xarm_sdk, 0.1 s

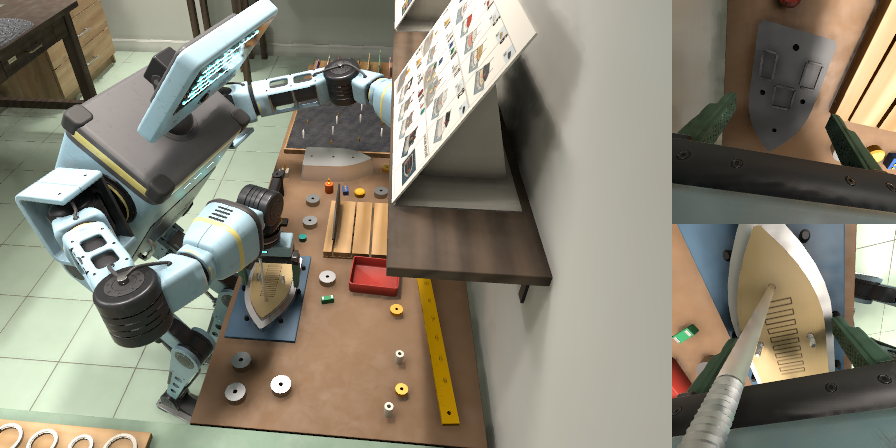R 420 -111 43, 0 0 -100, -95 -32 0, 103. L 661 294 60, 0 0 -100, -95 -32 0, 102. Base. Camera 865 -768 862, -31 70 -65, 92 39 -1
right.set_servo_cartesian([420.1, -111.1, 42.8, -179.8, 0.1, -71.2])
right.set_gripper_position(797)
left.set_servo_cartesian([661.4, 294.2, 60.4, -179.9, -0.2, -71.5])
left.set_gripper_position(791)
base.move(0.0, 0.0, 0.0)

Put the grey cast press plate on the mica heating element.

right.set_servo_cartesian([420.1, -111.1, 73.8, -179.8, 0.1, -71.2])
left.set_servo_cartesian([662.8, 294.2, 37.4, -179.9, -0.2, -72.0])
base.move(0.0, 0.1, 0.0)
